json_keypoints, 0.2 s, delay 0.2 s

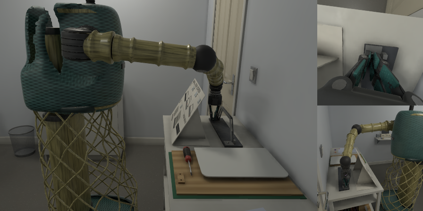R 701 278 30, 0 -1 -100, 100 -6 0, 10. Base. Camera 514 -1235 568, -10 95 -30, 99 11 1
{"arm": {"points": [700.9, 278.6, 149.9, 685.9, 278.5, 29.9, 715.9, 276.7, 29.9]}, "base": [0.0, 0.0, 0.000]}

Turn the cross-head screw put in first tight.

{"arm": {"points": [693.8, 280.8, 149.6, 684.8, 284.9, 29.6, 702.1, 275.0, 29.6]}}
